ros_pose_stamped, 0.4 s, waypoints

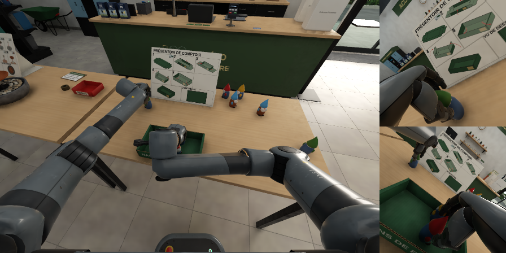R 481 63 852, 12 -2 -99, 97 -21 12, 44, tips 16 14 124, 26 75 125, 6 75 125, -14 68 121. L 815 252 833, 26 -1 -97, -97 3 -26, 44, tips 17 -15 124, 26 -76 125, 6 -75 125, -15 -77 121. Base. Head 0 48. Camera 129 0 1345, 67 0 -74, 0 -100 0
right_pose: {position: {x: 0.4806, y: 0.0629, z: 0.8523}, orientation: {x: 0.775, y: 0.629, z: 0.040, w: 0.043}}
right_gripper: {position: 0.0443}
right_thumb: {thumb_x: 0.0159, thumb_y: 0.0143, thumb_z: 0.1240}
right_index: {index_x: 0.0261, index_y: 0.0752, index_z: 0.1253}
right_middle: {middle_x: 0.0056, middle_y: 0.0750, middle_z: 0.1253}
right_ring: {ring_x: -0.0145, ring_y: 0.0683, ring_z: 0.1212}
left_pose: {position: {x: 0.8149, y: 0.2523, z: 0.8326}, orientation: {x: -0.689, y: 0.713, z: -0.093, w: 0.089}}
left_gripper: {position: 0.0442}
left_thumb: {thumb_x: 0.0172, thumb_y: -0.0152, thumb_z: 0.1238}
left_index: {index_x: 0.0262, index_y: -0.0765, index_z: 0.1249}
left_middle: {middle_x: 0.0056, middle_y: -0.0754, middle_z: 0.1249}
left_ring: {ring_x: -0.0152, ring_y: -0.0766, ring_z: 0.1214}
base: {forward: 0.0000, left: 0.0000, turn_left: 0.000}
head: {pan: 0.002, tilt: 0.839}

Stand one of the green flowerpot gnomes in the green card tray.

right_pose: {position: {x: 0.4857, y: 0.0100, z: 0.9122}, orientation: {x: 0.775, y: 0.629, z: 0.039, w: 0.044}}
right_gripper: {position: 0.0629}
right_thumb: {thumb_x: 0.0166, thumb_y: 0.0075, thumb_z: 0.1234}
right_index: {index_x: 0.0271, index_y: 0.0862, index_z: 0.1243}
right_middle: {middle_x: 0.0056, middle_y: 0.0860, middle_z: 0.1243}
right_ring: {ring_x: -0.0164, ring_y: 0.0862, ring_z: 0.1213}
left_pose: {position: {x: 0.8151, y: 0.2524, z: 0.8203}, orientation: {x: -0.689, y: 0.713, z: -0.093, w: 0.090}}
left_gripper: {position: 0.0384}
left_thumb: {thumb_x: 0.0172, thumb_y: -0.0153, thumb_z: 0.1238}
left_index: {index_x: 0.0249, index_y: -0.0670, index_z: 0.1249}
left_middle: {middle_x: 0.0056, middle_y: -0.0729, middle_z: 0.1249}
left_ring: {ring_x: -0.0139, ring_y: -0.0673, ring_z: 0.1214}
